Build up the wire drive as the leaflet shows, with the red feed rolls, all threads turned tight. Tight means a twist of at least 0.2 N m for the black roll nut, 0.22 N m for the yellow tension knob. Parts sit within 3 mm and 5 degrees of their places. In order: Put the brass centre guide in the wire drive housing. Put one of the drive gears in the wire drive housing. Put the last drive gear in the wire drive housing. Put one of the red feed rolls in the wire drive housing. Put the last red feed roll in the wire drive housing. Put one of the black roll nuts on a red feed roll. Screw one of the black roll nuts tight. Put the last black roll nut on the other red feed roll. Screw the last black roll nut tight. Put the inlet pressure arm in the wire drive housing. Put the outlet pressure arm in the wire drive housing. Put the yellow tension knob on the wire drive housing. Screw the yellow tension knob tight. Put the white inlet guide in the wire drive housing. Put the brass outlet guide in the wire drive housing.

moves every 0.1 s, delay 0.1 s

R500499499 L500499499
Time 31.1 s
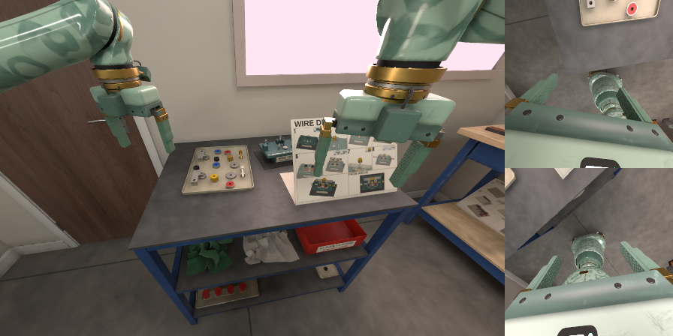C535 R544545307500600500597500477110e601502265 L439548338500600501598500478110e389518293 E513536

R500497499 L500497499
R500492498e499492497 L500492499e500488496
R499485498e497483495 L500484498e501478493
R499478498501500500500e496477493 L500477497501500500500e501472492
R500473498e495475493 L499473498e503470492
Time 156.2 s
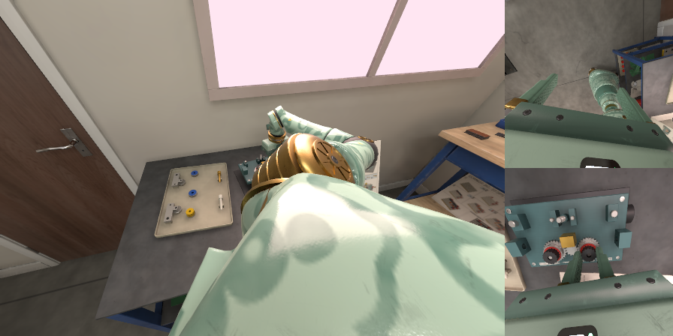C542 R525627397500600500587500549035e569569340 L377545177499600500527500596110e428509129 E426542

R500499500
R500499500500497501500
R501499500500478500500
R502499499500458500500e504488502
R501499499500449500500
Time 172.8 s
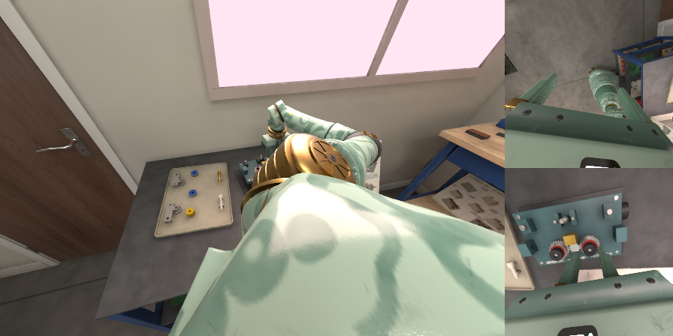C542 R524621396499600500590500544034e570565340 L377545177499600500527500596110e428508129 E426542

R469487492500455499500e491483515
R468493492500453499500e489486515
R468497491500453500500
R468498491500452500500
R468499491500452500500
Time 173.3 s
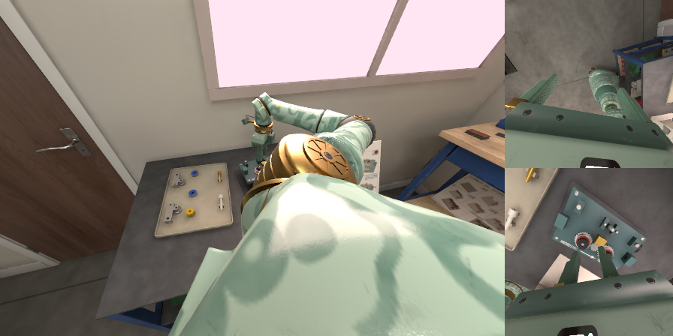C542 R509615393500600500533500594034e566557348 L377545177499600500527500596110e428509129 E426542

R468499491500453500500e482491515
R469500491500453500500e482492514
R469500491500452500500e481490514
R470501489500452500500e481489513
R470500487500453500500e480492512
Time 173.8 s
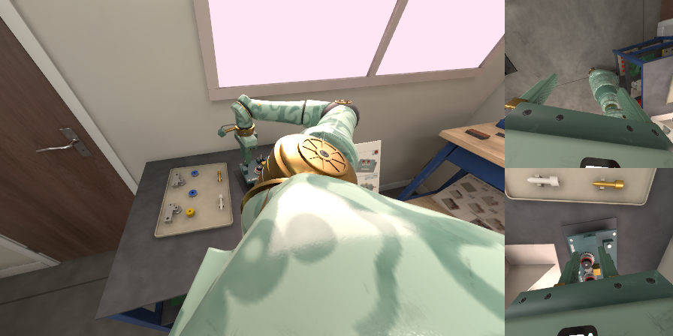C542 R492615388500600500449500586034e556551356 L377545177499600500527500596110e428508129 E426542

R470501486500453500500e478492512
R471502486500453500500e478493511
R472502486500452501500
R472502484500452500503
R473502483500453500500
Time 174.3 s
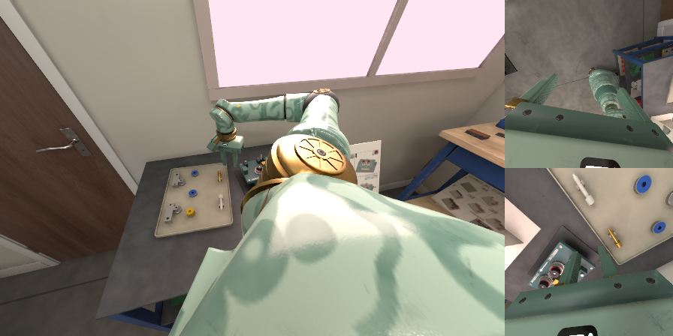C542 R477616381500600500401500515034e545546362 L377545177499600500527500596110e428508129 E426542

R473502481500453500500
R474502481500453501500
R473503481500453501500
R474503481500453500500
R474503481500453500500
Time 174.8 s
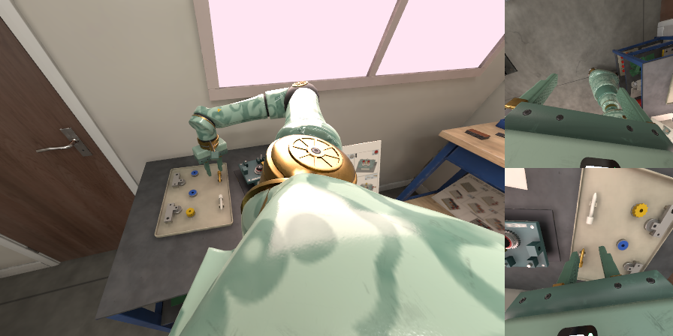C542 R462617372500600500425500434037e532543366 L377545177499600500527500596110e428508129 E426542

R474503481500453500500e472496504
R474503481500452500500e471493503
R474503481500452501500
R474503480500452501500
R474504480499453500500
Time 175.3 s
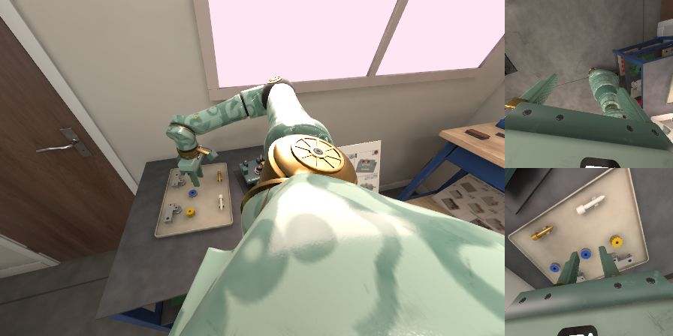C542 R448619362500600501502501400037e516541367 L377545177499600500527500596110e428509129 E426542

R473504481500453500500
R474505481500453500500
R474505480500452500500e467495494
R474506480500452501500
R474507481500453501500
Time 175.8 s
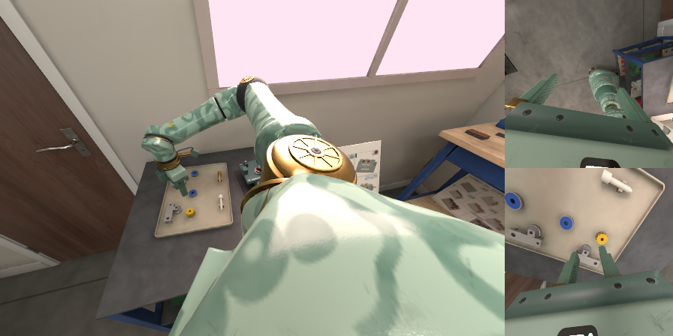C542 R434622351501600500578500438037e499540365 L377545177499600500527500596110e428509129 E426542

R475511480500453500500
R476514482500456500500
R482518487499468500500
R490520492499481501500
R496514496500492501500
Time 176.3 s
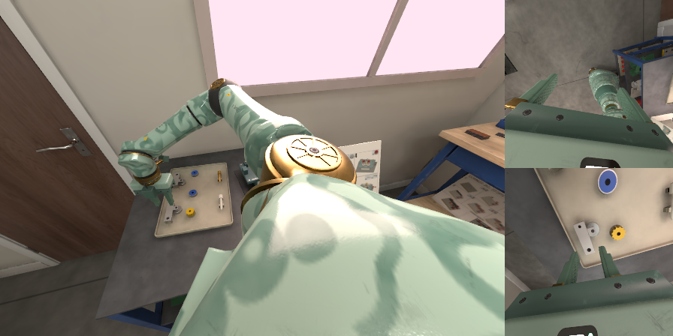C542 R422629342501600500599499510037e483541360 L377545177499600500527500596110e428508129 E426542

hold
hold
R501499500500500500500
hold
hold
R501507501
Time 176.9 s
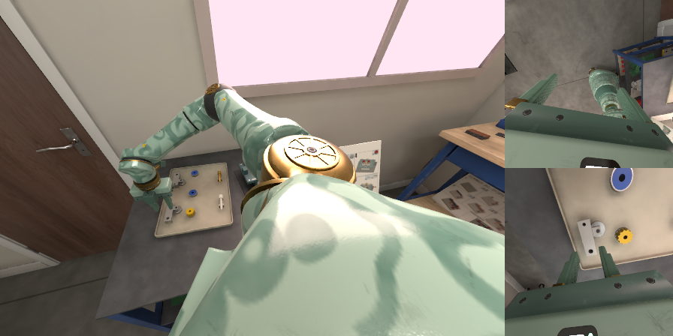C542 R420632341500600500598500518037e481543359 L377545177499600500527500596110e428508129 E426542

R501516502
R501522502
R500523501
R500519500
R501513500
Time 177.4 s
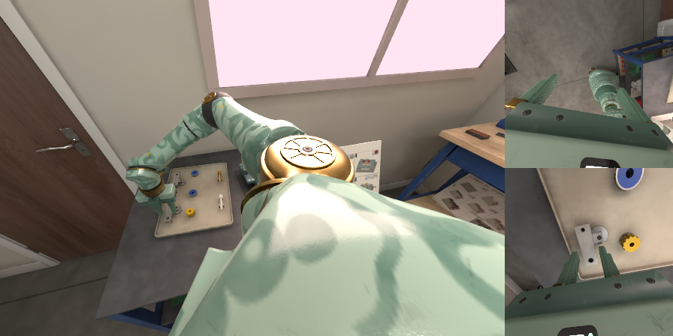C542 R421642342500600500598500518037e480547358 L377545177499600500527500596110e428508129 E426542

R500506500
hold
hold
hold
R501500500500500500463
hold
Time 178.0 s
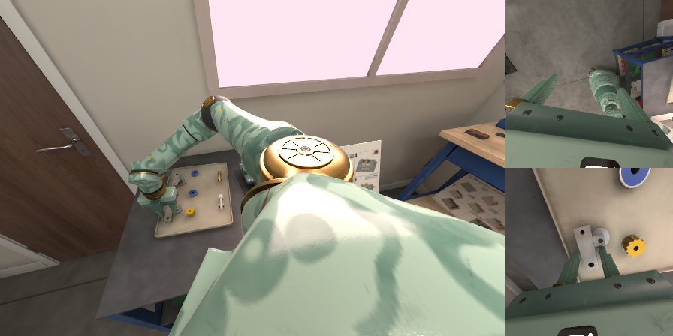C542 R421644342500600500598500518037e479549357 L377545177499600500527500596110e428508129 E426542

hold
hold
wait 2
R500487500
R501474500
R504459503500502501500
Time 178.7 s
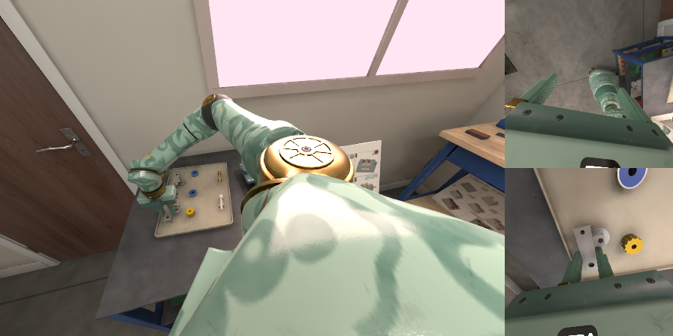C542 R421641342500600500598500518025e479548358 L377545177499600500527500596110e428508129 E426542

R509451507500505500500
R520454516500510500500e531476513
R531464525500516499500e540483514
R540476531500520499500e549492514
R543483534500522499500e551499511
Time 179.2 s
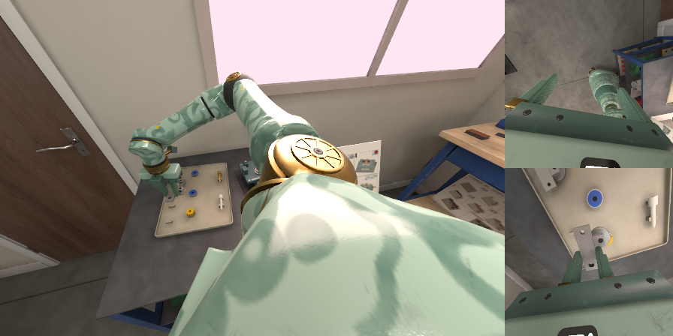C542 R430620350499600500600501500025e493538364 L377545177499600500527500596110e428509129 E426542

R545489535500523499500e552504508
R545493536500523500500e552509504
R546496537500523500500e552513500
R545496537500524499500
R546496537500524499500
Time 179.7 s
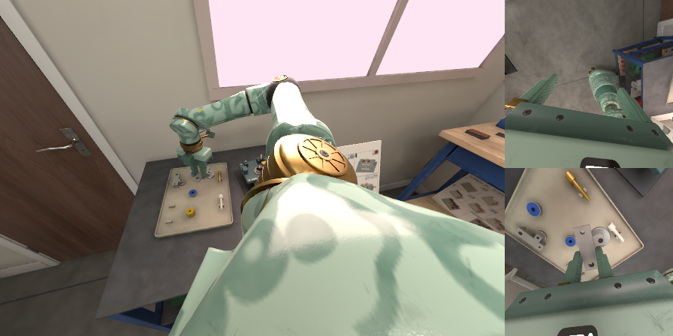C542 R453616368499600499592501460025e521540367 L377545177499600500527500596110e428509129 E426542

R546496537501524499500
R546496536501523499500
R547497537501524500500
R547499537500524500500
R546500536500523499500
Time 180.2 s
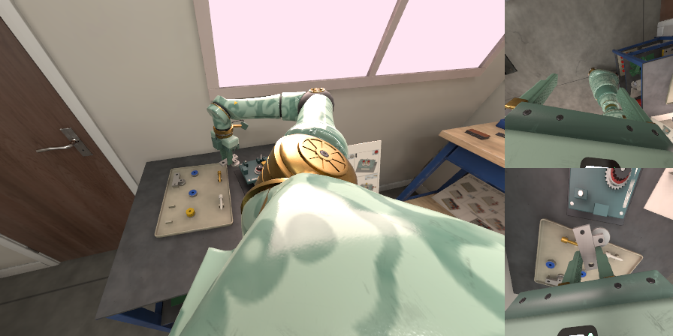C542 R477614387499600500567501426025e543547362 L377545177499600500527500596110e428509129 E426542

R545503535500523499500
R542508533501522499500e515506492
R530514524501515499500e508507495
R517518514501508500500e501506499
R507512506501504500500e501503499
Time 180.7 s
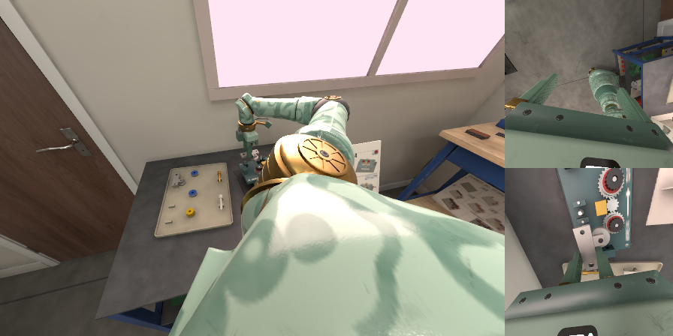C542 R496619402500600500538500408025e552550358 L377545177499600500527500596110e427509129 E426542

hold
hold
hold
R501504498499499500500
R501509497
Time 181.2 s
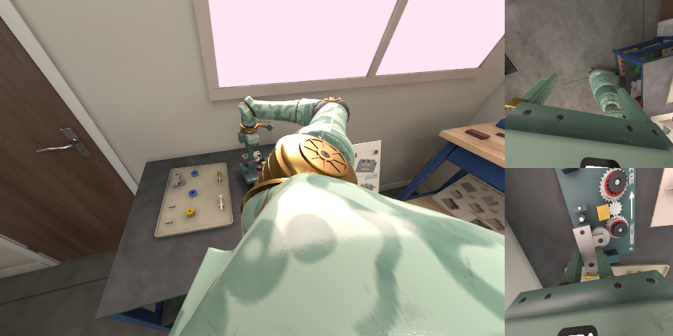C542 R498621403500600501536501407025e552551358 L377545177499600500527500596110e428509129 E426542

R501512498499500500500
R500513499
R500512500
R500510500
hold
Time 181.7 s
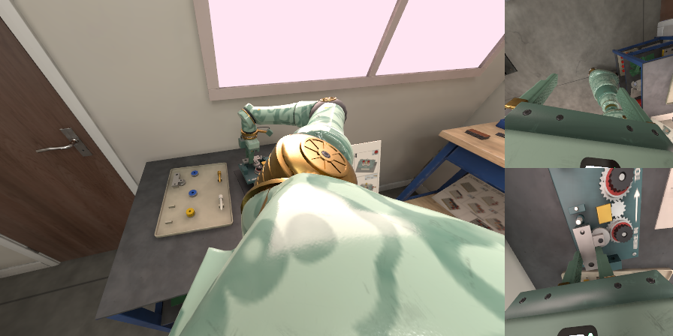C542 R498628402500600499536499407025e551551358 L377545177499600500527500596110e428509129 E426542

hold
hold
R501501500500500500510
R501501500500500500508
hold
hold
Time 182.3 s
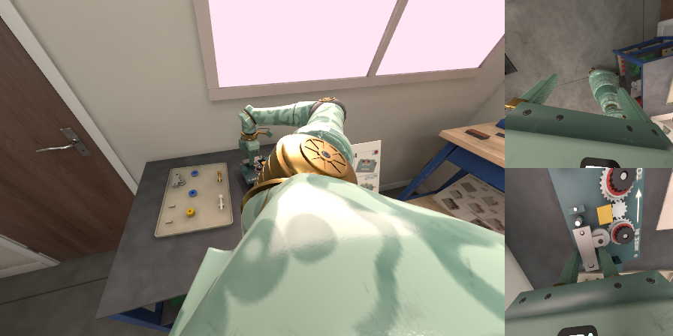C542 R498629403500600499536499407033e551551359 L377545177499600500527500596110e428509129 E426542

hold
hold
R500489499
R497478499500499500500
R485473498501493499500e495496503
R471474496501486497500
